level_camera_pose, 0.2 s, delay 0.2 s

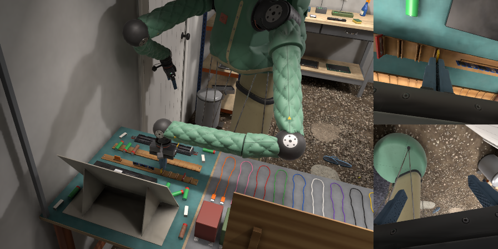R -42 917 1802, 24 96 15, -37 -6 93, 110. L -53 962 1055, 0 100 0, -95 0 32, 3. Base. Camera 1004, 3 57 82, 100 -6 0
R490729700524596515463494593110 L487740514500600500405500532003 B500500500

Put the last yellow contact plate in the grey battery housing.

L480734534500600500405500531000
